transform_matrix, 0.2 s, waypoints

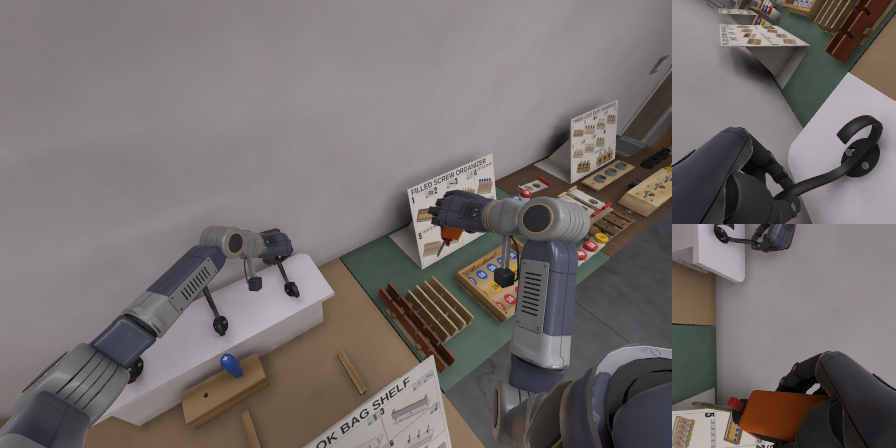R 513 -370 1244, 54 -38 -75, 57 82 0, 35, tips 3 21 123, 23 70 125, 5 72 125, -13 65 122, -27 66 109. L 630 44 1061, 32 11 -94, -31 95 0, 1, tips 15 -35 124, 16 -57 126, 7 -45 63, -10 -43 56, -22 -42 51. Base. Camera 115 -18 1707, 69 -14 -71, -20 -98 0
right matrix: -0.613 0.575 0.543 0.513 0.431 0.818 -0.380 -0.370 -0.663 0.000 -0.749 1.244; gripper: 0.035; thumb: 0.003 0.021 0.123; index: 0.023 0.070 0.125; middle: 0.005 0.072 0.125; ring: -0.013 0.065 0.122; little: -0.027 0.066 0.109
left matrix: -0.894 -0.311 0.322 0.630 -0.292 0.950 0.108 0.044 -0.340 0.003 -0.940 1.061; gripper: 0.001; thumb: 0.015 -0.035 0.124; index: 0.016 -0.057 0.126; middle: 0.007 -0.045 0.063; ring: -0.010 -0.043 0.056; little: -0.022 -0.042 0.051
base: 0.000 0.000 0.000

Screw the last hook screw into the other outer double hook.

right matrix: -0.613 0.575 0.543 0.512 0.430 0.818 -0.381 -0.370 -0.663 -0.001 -0.748 1.245; gripper: 0.020; thumb: 0.014 0.058 0.111; index: 0.021 0.048 0.117; middle: 0.004 0.058 0.120
left matrix: -0.894 -0.310 0.322 0.630 -0.290 0.951 0.110 0.044 -0.340 0.004 -0.940 1.062; gripper: 0.000; thumb: 0.016 -0.062 0.113; index: 0.022 -0.029 0.112; ring: -0.011 -0.043 0.055; little: -0.021 -0.042 0.050
